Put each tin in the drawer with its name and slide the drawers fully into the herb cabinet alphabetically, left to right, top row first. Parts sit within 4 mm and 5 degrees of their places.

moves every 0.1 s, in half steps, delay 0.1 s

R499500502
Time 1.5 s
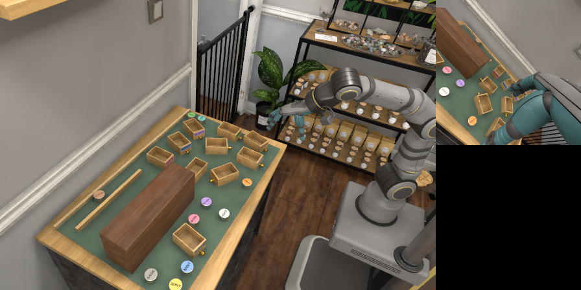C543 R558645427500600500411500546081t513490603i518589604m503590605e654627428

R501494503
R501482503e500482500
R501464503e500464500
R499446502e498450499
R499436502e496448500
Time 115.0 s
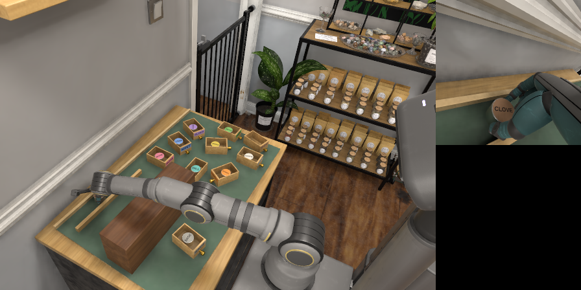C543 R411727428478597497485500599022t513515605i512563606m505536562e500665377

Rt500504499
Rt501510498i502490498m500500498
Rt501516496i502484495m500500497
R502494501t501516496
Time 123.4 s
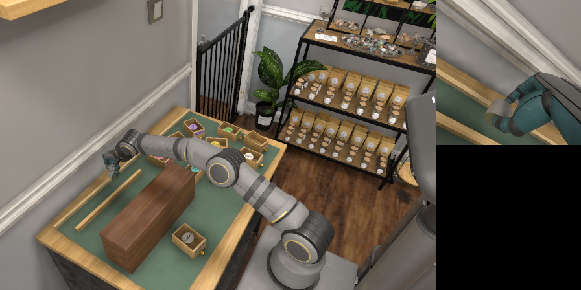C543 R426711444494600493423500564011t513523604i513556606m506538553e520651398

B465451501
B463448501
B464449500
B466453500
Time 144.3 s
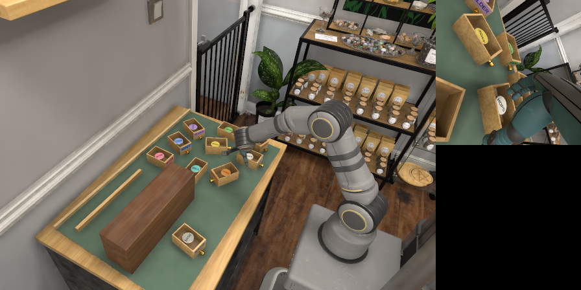C543 R540716476526597501498499600070t513498604i517581605m503581605e576619411

B542481500
B549478500
B550478500
B544480500
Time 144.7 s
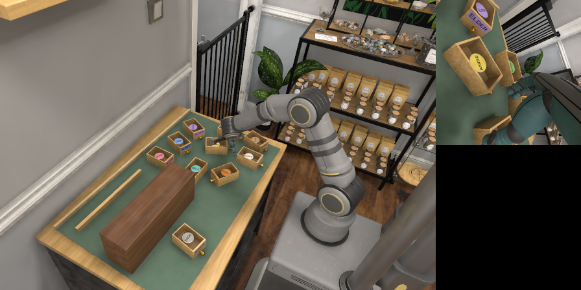C543 R526717492526597501498500600070t513498604i517581605m503581605e563619427

B532485501
B517492500
hold
hold
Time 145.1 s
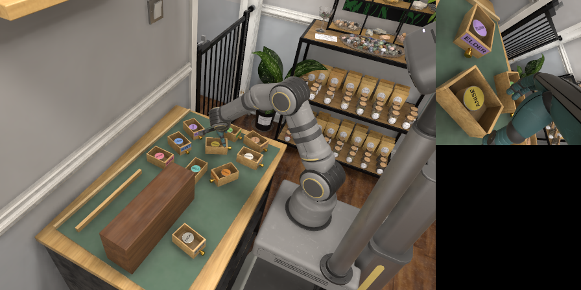C543 R520717500526597501498500600070t513498604i517581605m503581605e557619435

hold
hold
R496514502
R496526502
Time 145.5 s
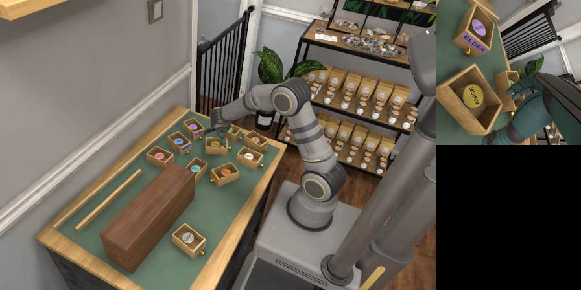C543 R520717499526597501498500600070t513498604i517581605m503581605e557620435

R496538502
R497538501
R498532499
R500524500
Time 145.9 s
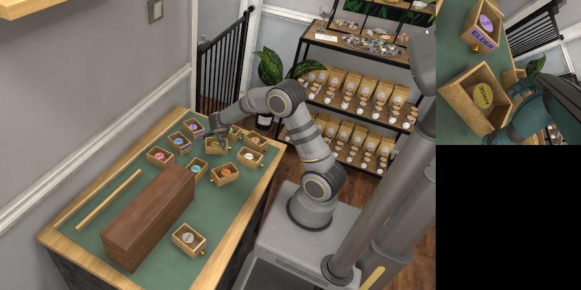C543 R520723500526597501498500600070t513498604i517581605m503581605e554622436

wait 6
R502500501
hold
hold
Rt500507500i500495500m500495500
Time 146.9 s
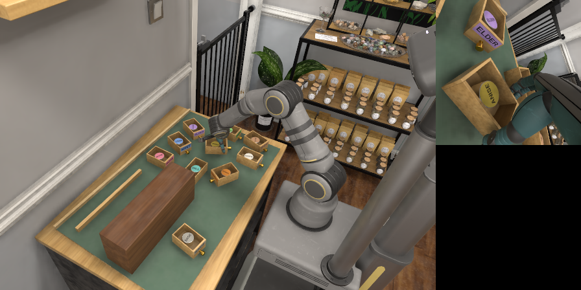C543 R520725500526597501498500600070t513498604i517581605m503581605e553623437

hold
Ri500495500m500495500
Rt500506500i500495500m500495500
Rt500506500i500495500m500495500
